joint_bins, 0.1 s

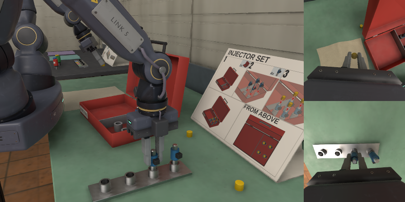R joints 31 39 16 102 -46 43 -92, 448 -333 58, 0 0 -100, 95 31 0, 21. L joints 4 -10 -23 143 -16 12 -24, 322 308 185, 50 -5 -87, -10 -100 0, 18. Torso joints 568. Base. Camera 364 -840 382, 15 93 -33, 99 -17 -1

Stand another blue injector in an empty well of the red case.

128 125 129 128 130 130 127 29 128 128 128 128 128 128 128 23 128 128 128 128
